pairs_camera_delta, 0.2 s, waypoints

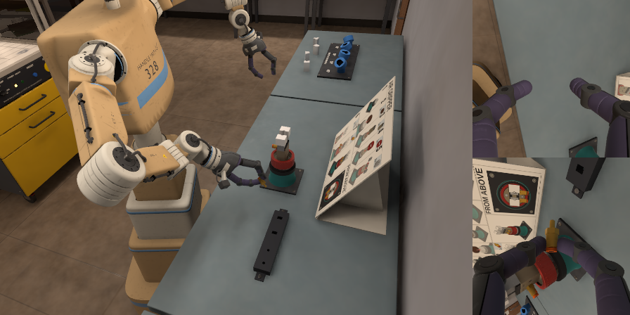R 65 60 951, 82 36 45, -58 57 59, 8, tips 0 -12 146, 0 12 146. L 120 -332 1316, 47 70 54, 81 -10 -58, 40, tips 0 28 146, 0 -28 147. Base. Camera 780, -7 -76 -64

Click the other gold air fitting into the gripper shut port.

R: position x=-1 y=-25 z=+24 rotation rx=-13.5 ry=-6.6 rz=-9.2 grip=-8 thumb thumb_x=+0 thumb_y=+6 thumb_z=-2 index index_x=+0 index_y=-9 index_z=-4 | L: position x=+0 y=+0 z=+0 rotation rx=+0.0 ry=+0.0 rz=+0.0 grip=+1 index index_x=+0 index_y=+0 index_z=+0 | base forward=+0 left=+0 turn_left=+0.0
